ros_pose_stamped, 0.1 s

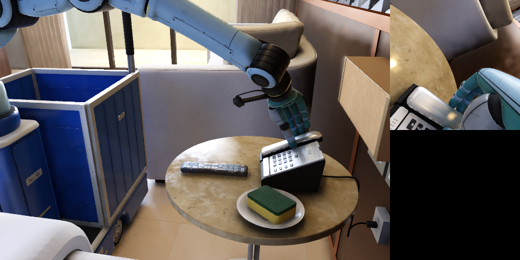R 174 914 630, 4 42 -91, -100 -2 -6, 37, tips 18 27 148, 25 82 149, 5 83 149, -15 83 145, -33 79 130. Camera 1020 824 1013, -90 -19 -40, -20 98 -2
pose: {position: {x: 0.1741, y: 0.9139, z: 0.6302}, orientation: {x: -0.701, y: 0.680, z: 0.133, w: 0.169}}
gripper: {position: 0.0371}
thumb: {thumb_x: 0.0182, thumb_y: 0.0274, thumb_z: 0.1477}
index: {index_x: 0.0252, index_y: 0.0820, index_z: 0.1494}
middle: {middle_x: 0.0048, middle_y: 0.0826, middle_z: 0.1492}
ring: {ring_x: -0.0151, ring_y: 0.0830, ring_z: 0.1445}
little: {little_x: -0.0331, little_y: 0.0788, little_z: 0.1302}

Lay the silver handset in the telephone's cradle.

pose: {position: {x: 0.1730, y: 0.9146, z: 0.6274}, orientation: {x: -0.700, y: 0.681, z: 0.130, w: 0.172}}
gripper: {position: 0.0223}
thumb: {thumb_x: 0.0187, thumb_y: 0.0354, thumb_z: 0.1467}
index: {index_x: 0.0252, index_y: 0.0775, index_z: 0.1489}
middle: {middle_x: 0.0048, middle_y: 0.0801, middle_z: 0.1487}
ring: {ring_x: -0.0149, ring_y: 0.0812, ring_z: 0.1439}
little: {little_x: -0.0329, little_y: 0.0794, little_z: 0.1302}
